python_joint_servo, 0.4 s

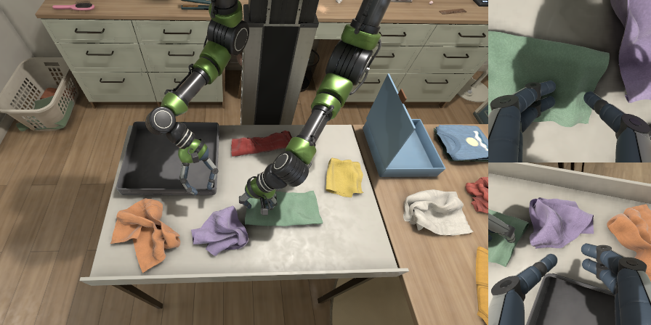R joints 37 -17 96 50 -95 15, 410 -270 100, 64 17 -75, 32 -95 6, 32, tips 0 -25 145, 12 24 146, -12 24 147. L joints -34 12 61 40 -56 106, 439 -91 25, 0 0 -100, 0 -100 0, 38, tips 0 28 146, 12 -27 147, -12 -27 146. Torso joints 801. Base. Camera 828 -177 868, -55 5 -83, 4 100 3
right.servo_j([0.637, -0.293, 1.674, 0.876, -1.658, 0.265])
right.gripper.move(0.032)
right.move_thumb(0.000, -0.025, 0.145)
right.move_index(0.012, 0.024, 0.146)
right.move_middle(-0.012, 0.024, 0.147)
left.servo_j([-0.590, 0.210, 1.068, 0.705, -0.974, 1.843])
left.gripper.move(0.038)
left.move_thumb(0.000, 0.028, 0.146)
left.move_index(0.012, -0.027, 0.147)
left.move_middle(-0.012, -0.027, 0.146)
torso.move(0.801)
base.move(0.000, 0.000, 0.000)

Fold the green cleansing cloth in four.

right.servo_j([0.636, -0.291, 1.672, 0.876, -1.658, 0.266])
right.move_middle(-0.012, 0.025, 0.147)
left.servo_j([-0.592, 0.228, 1.002, 0.722, -0.936, 1.808])
left.move_thumb(0.000, 0.029, 0.146)
